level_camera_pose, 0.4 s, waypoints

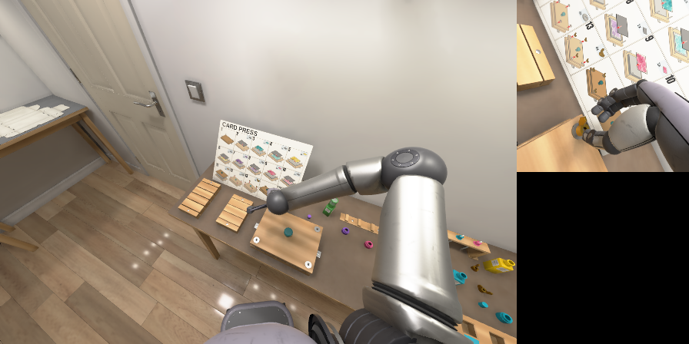R 49 602 356, 0 100 0, 4 0 100, 19, tips 12 23 105, 20 56 105, 5 55 105, -8 34 55. Base. Head -5 49. Camera 1492, 0 75 66, 100 0 0
R512651339500600500504500600019t500500500i500500500m500500500r500500500 B500500500 E500500

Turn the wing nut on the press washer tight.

R512650338500600501411500545019i500499500
